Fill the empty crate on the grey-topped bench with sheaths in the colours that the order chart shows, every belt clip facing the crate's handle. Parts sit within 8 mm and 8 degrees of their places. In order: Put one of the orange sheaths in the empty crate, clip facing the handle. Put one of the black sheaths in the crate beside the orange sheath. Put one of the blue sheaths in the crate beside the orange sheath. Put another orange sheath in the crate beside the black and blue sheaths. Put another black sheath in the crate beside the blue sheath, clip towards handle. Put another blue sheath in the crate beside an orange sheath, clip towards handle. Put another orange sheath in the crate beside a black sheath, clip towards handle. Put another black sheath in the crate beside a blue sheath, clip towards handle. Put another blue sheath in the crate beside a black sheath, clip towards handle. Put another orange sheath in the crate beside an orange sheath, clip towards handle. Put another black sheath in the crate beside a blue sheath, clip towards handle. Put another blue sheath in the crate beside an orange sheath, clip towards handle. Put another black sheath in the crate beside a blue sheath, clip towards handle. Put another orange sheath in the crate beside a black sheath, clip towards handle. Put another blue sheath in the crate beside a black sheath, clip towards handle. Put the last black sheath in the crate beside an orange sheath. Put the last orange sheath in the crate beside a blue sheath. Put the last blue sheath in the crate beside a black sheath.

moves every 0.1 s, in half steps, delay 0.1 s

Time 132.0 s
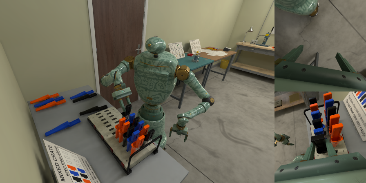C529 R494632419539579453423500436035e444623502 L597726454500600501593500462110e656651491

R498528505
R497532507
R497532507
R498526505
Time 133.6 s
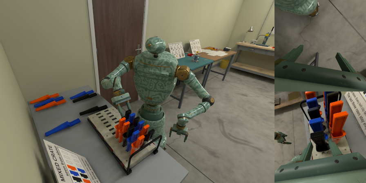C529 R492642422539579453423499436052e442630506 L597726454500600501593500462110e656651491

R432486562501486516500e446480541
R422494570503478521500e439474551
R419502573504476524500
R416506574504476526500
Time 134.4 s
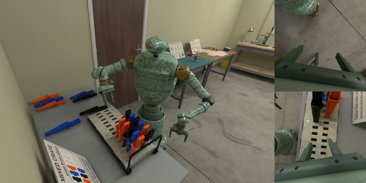C529 R457643451524590465450480416052e420621530 L597726454500600501593500462110e656651491

R417516576504476526500e472482582
R417516576504476526500
R416518578504476526500
R418520579504476524500
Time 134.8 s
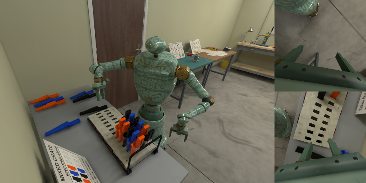C529 R439646468512594469471474408052e413616548 L597726454500600501593500462110e656650491

R421520578504476524500
R422522579504476526500
R422520579502478525500
R424520580503478523500
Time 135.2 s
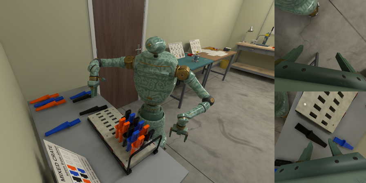C529 R421651485499596472493472404052e411610569 L597726454500600501593500462110e656651491

R426522581504476524500
R428524581504476526500
R430524582502478525500
R433522584502478525500
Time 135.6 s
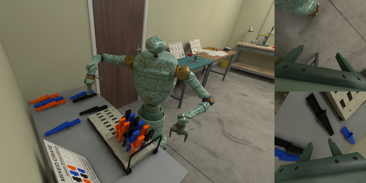C529 R404656503486595472516475405052e414600588 L597726454500600501593500462110e656651491

R435524585502478525500
R439524586503478523500e539462559
R446526590503478523500e541464554
R451528594502476525500e544464549
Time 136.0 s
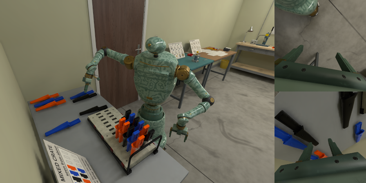C529 R390662522473592470537481409052e422590603 L597726454500600501593500462110e656651491

R461528594504476526500e545468547
R471528597502478525500
R489528596502478525500
R508524589503480523500
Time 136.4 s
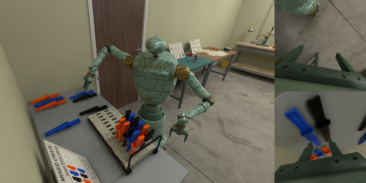C529 R382669543462586465556491417052e432582613 L597726454500600501593500462110e656651491

R526520573501484518500
R534516555500488513500
R524508529
hold
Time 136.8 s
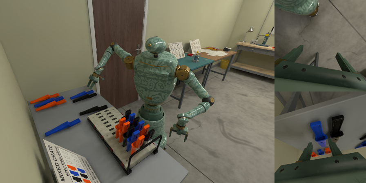C529 R387673558455581461565500424052e443581623 L597726454500600501593500462110e656651491

hold
hold
R499500502
hold
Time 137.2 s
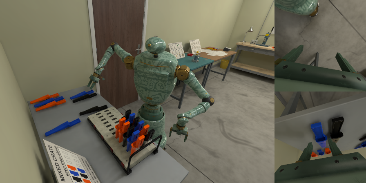C529 R387673558456581462565500424052e444581624 L597726454500600501593500462110e656651491

R498516499
R493548497
R491560496499500502500e484566506
R495548498e491554505
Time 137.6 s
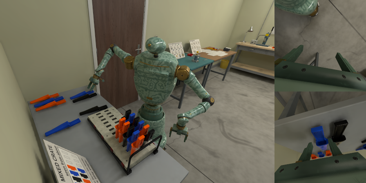C529 R386680558456581461565500424052e442586624 L597726454500600501593500462110e656651491

R500528500502500501492e497530503
R502514501e499514502
Re500504500
hold
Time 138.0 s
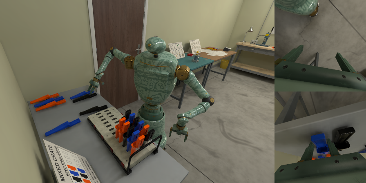C529 R386686557455581462565501424044e441594625 L597726454500600501593500462110e656651491

hold
hold
R500500500500500500460
R500500500500500500460
R500500500500500500465
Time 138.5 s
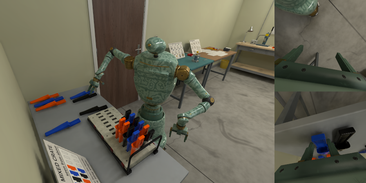C529 R386686558455581462565501424036e441594624 L597726454500600501593500462110e656651491

hold
R500484500499502497500
R498458495500504496500
R489438480499508493500
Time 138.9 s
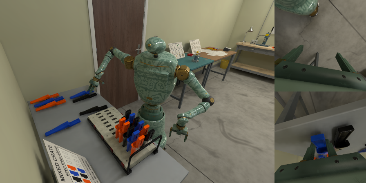C529 R386683557456581462564500424035e441593624 L597726454500600501593500462110e656651491

R480434458498514486500
R472438437498518481500
R468444420498518481500e456492456
R474450411498516481500e455516460
